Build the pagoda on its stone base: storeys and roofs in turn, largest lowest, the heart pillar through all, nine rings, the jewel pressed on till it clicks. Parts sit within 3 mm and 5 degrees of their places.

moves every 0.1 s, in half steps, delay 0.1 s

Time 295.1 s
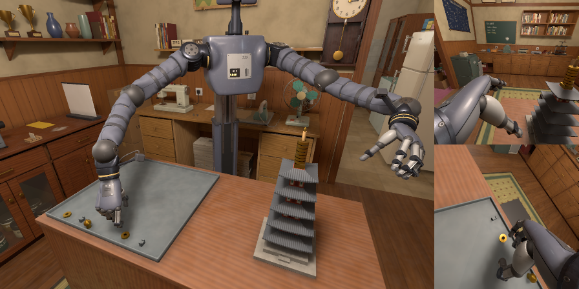C525 R421629387503596526514526404034t515513611i515581611m507543574r490540566l479539559e412548472 L604570374433571478498528596096t515512623i521394624m504394625r487393622l472396602e611535481

hold
hold
hold
R500508502
R500518502
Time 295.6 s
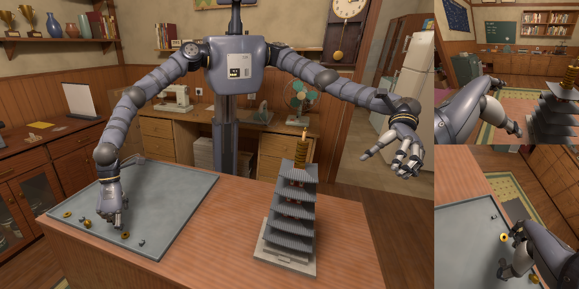C525 R420630387503596526513525404034t515513611i515581611m507543574r490540566l479539559e413549472 L604570374433571478498528596096t515512623i521394624m504394625r487393622l472396602e611535481

R500526502
R500528502
R500526502
R502524502
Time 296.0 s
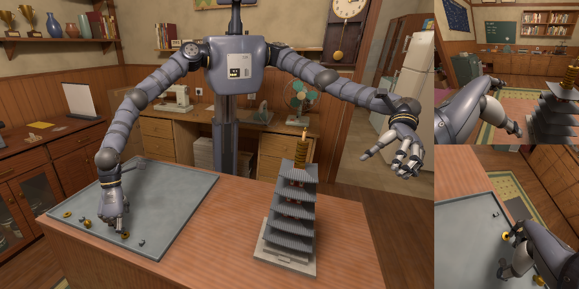C525 R421635388503596526514526404034t515513611i515581611m507543574r490540566l479539559e416552471 L604570374433571478498528596096t515512623i521394624m504394625r487393622l472396602e611535481

R500518502
R500512502
R504506504
R510506510i500502501
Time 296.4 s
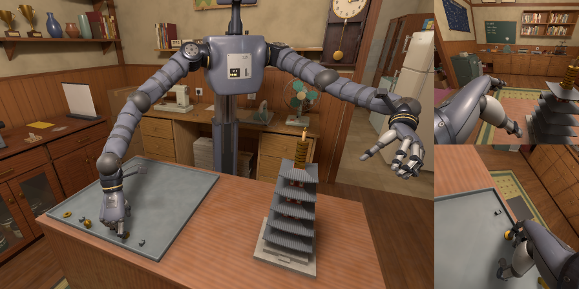C525 R421638388503597526513525404034t515513611i515580611m507543574r490540566l479539559e417553470 L604570374433571478498528596096t515512623i521394624m504394625r487393622l472396602e611535481

R514504514
R518504518i500502502
R522506520
R520506522e484492510
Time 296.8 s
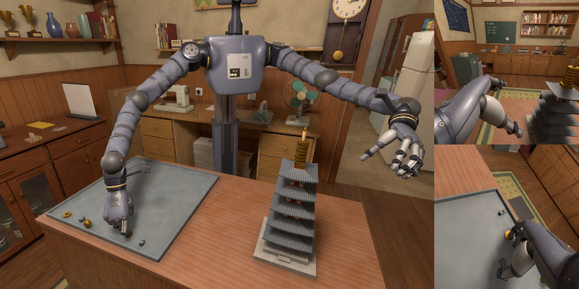C525 R424638391503597525513525404034t515513611i515581611m507543574r490540566l479539559e414552473 L604570374433571478498528596096t515512623i521394624m504394625r487393622l472396602e611535481

R518506518
R514506514
R510506510i500502501
hold
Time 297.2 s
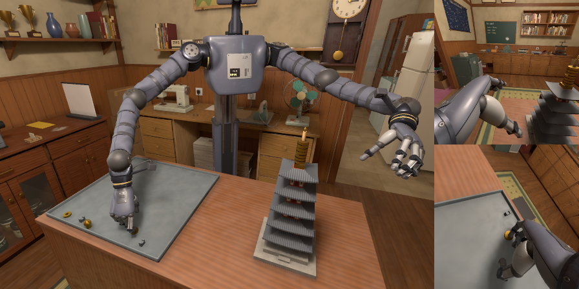C525 R427638393503597525513524404034t515513611i515581612m507543574r490540566l479539559e411551475 L604570374433571478498528596096t515512623i521394624m504394625r487393622l472396602e611535481

hold
hold
R500492502t501505496i501496497
R502480498i501495496
